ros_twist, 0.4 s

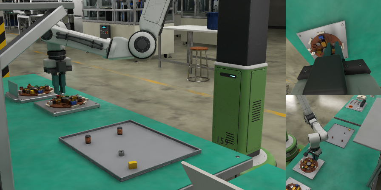R 676 -262 85, 0 0 -100, 100 -7 0, 14. Base. Camera 1264 1003 411, -60 -76 -25, -78 62 -1

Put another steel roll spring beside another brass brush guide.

twist: {linear: {x: -0.007, y: -0.038, z: -0.048}, angular: {x: 0.00, y: -0.01, z: 0.10}}
gripper: {position: 0.000}
cmd_vel: {linear: {x: 0.000, y: 0.000}, angular: {z: 0.000}}
